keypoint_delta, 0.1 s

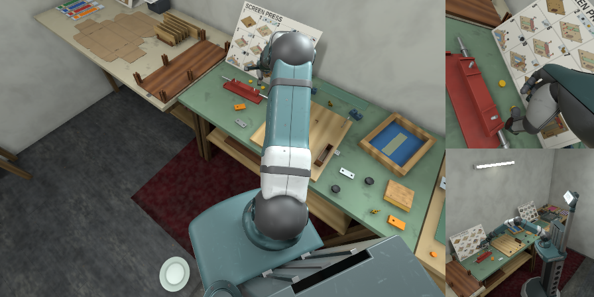R 182 711 813, 1 100 -1, 10 1 99, 19, tips 17 23 106, 17 71 108, 6 43 74. Base. Camera 764, 1 86 51, 100 -1 0

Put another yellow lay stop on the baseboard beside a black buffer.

R498525550499499501498499501t500500500i500500500m499500500 B500500500
